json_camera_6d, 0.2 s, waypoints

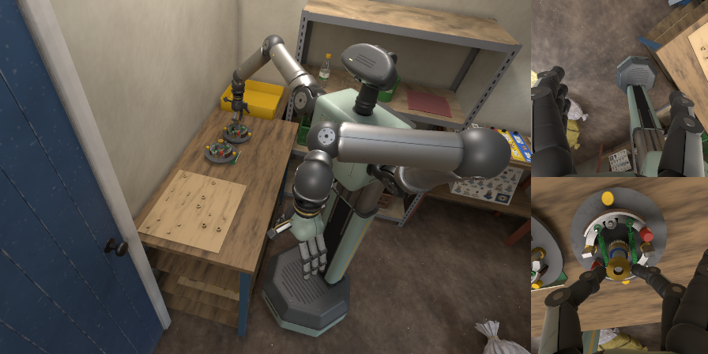R -164 -338 1782, -6 72 69, 38 -63 68, 30, tips 0 -25 145, 23 100 132, 0 23 146, -23 102 129. L 75 171 733, -8 71 70, -52 -63 58, 126, tips 0 76 145, 23 -74 147, 0 -74 147, -23 -74 147. Base. Camera 1135, 8 -71 -70
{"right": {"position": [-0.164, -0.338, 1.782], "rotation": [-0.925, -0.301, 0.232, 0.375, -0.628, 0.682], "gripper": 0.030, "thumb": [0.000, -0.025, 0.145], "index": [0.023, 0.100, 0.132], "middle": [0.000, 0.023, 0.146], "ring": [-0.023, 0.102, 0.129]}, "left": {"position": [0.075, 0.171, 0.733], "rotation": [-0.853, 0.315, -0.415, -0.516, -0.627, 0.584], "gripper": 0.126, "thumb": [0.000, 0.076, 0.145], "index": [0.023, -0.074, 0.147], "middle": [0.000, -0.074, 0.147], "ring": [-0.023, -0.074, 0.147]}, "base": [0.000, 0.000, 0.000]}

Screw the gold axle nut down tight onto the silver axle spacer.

{"right": {"position": [-0.164, -0.338, 1.781], "rotation": [-0.983, -0.163, 0.086, 0.175, -0.679, 0.713], "gripper": 0.026, "thumb": [0.000, -0.021, 0.145], "index": [0.023, 0.103, 0.129], "middle": [0.000, 0.020, 0.146], "ring": [-0.023, 0.103, 0.129]}, "left": {"position": [0.075, 0.171, 0.732], "rotation": [-0.854, 0.315, -0.415, -0.516, -0.627, 0.584], "gripper": 0.126, "thumb": [0.000, 0.076, 0.145], "index": [0.023, -0.074, 0.147], "middle": [0.000, -0.074, 0.147], "ring": [-0.023, -0.074, 0.147]}, "base": [0.000, 0.000, 0.000]}
